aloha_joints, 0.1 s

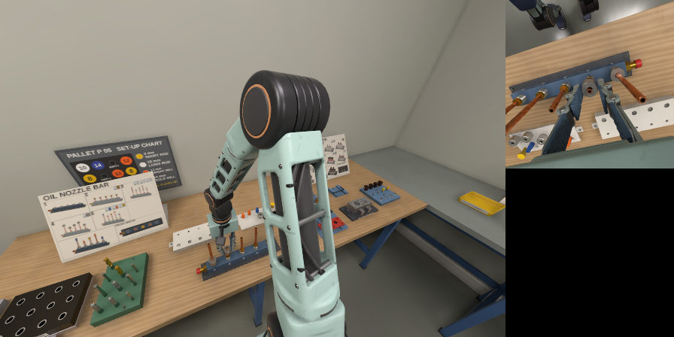R joints 11 23 22 129 -17 31 -155, 393 56 113, 0 0 -100, 2 100 0, 31. Torso joints 404. Base. Camera 2 102 740, 77 -31 -55, -37 -93 0
[0.188, 0.405, 0.381, 2.246, -0.291, 0.535, -2.701, 0.22, 0.404, 0.000, 0.000, 0.000]

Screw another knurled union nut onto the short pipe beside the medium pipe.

[0.186, 0.458, 0.380, 2.252, -0.358, 0.485, -2.762, 0.00, 0.404, 0.000, 0.000, 0.000]
